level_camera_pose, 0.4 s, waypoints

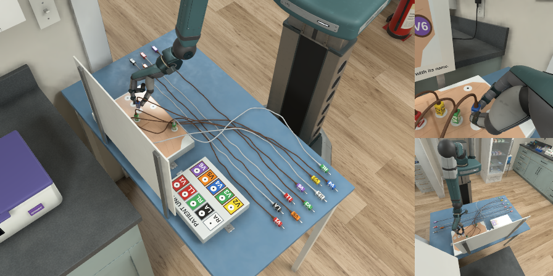R -218 1121 890, -21 79 -58, -96 -4 29, 1, tips 17 35 124, 17 58 125, 7 45 63. Base. Camera 1199, 1 83 55, 100 -1 0
R446780472479579442404496529001t500500500i500500500m500500500 B500500500

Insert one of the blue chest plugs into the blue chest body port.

R446782472480578441404497529000t502515495i502485494m500500501
